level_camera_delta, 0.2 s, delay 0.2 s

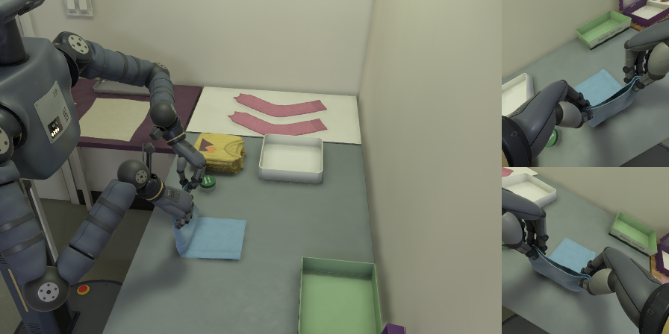R -188 904 976, -11 95 29, 99 12 -1, 0, tips 16 38 125, 21 51 126, 3 48 125, -13 47 122, -28 49 109. L -175 905 1095, -17 95 -26, -97 -12 21, 0, tips 16 -39 125, 22 -53 126, 4 -49 127, -12 -47 121, -28 -49 109. Base. Camera 1042, 1 60 80, 100 -1 0

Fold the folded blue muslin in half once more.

R535500495502501514500t502520492i499488496m501496498r500500500l500500500 L537500495502500513500t501482493i499511496m500508496r500500500l500499500 B500500500
